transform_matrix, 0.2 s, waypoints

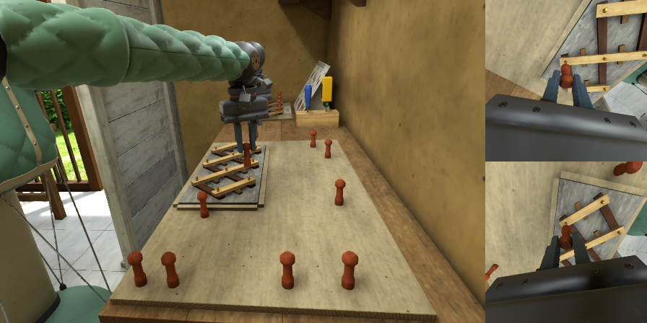R 795 107 142, 0 0 -100, -87 -50 0, 23. L 767 356 141, 0 1 -100, -87 -50 0, 23. Camera 969 -577 387, -24 89 -37, 97 24 -7
right matrix: 0.501 -0.865 0.001 0.795 -0.865 -0.501 -0.002 0.107 0.002 0.000 -1.000 0.142; gripper: 0.023
left matrix: 0.497 -0.868 -0.002 0.767 -0.868 -0.497 0.006 0.356 -0.006 -0.001 -1.000 0.141; gripper: 0.023

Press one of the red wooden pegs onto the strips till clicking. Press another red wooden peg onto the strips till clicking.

right matrix: 0.500 -0.866 0.001 0.796 -0.866 -0.500 -0.003 0.107 0.003 0.000 -1.000 0.141; gripper: 0.000
left matrix: 0.498 -0.867 0.000 0.767 -0.867 -0.498 0.005 0.356 -0.005 -0.002 -1.000 0.140; gripper: 0.000
